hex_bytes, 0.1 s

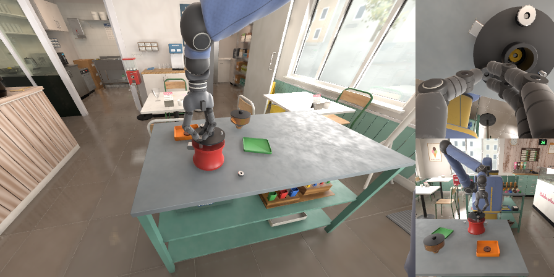R -34 307 478, 0 100 1, 91 0 42, 6, tips 0 -15 176, 15 13 178, -15 14 178. Camera 1336, 0 57 82, 100 0 0

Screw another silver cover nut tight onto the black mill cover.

8068038017FE7F3A51FFF800800800800800800800800800
